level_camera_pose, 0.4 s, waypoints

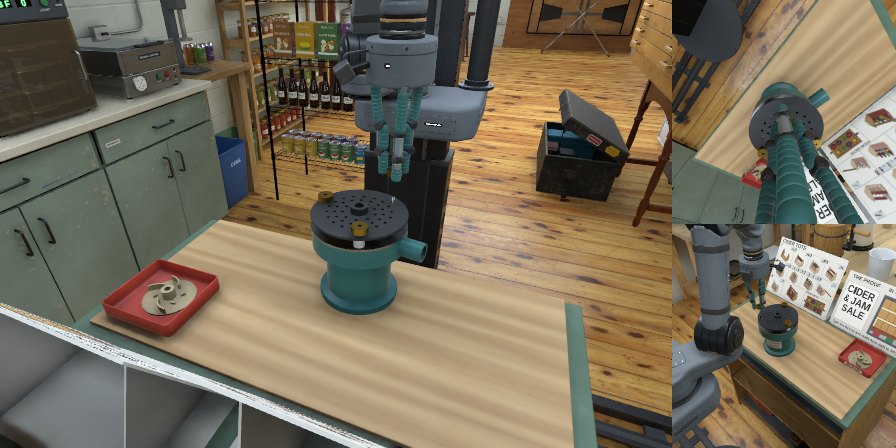R 92 274 619, 0 100 -1, 88 -1 -48, 24. Base. Camera 1334, -1 52 85, 100 2 0
R523568405500600499588499452024 B500500500

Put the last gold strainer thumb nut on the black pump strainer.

R523578405500600500588500452015
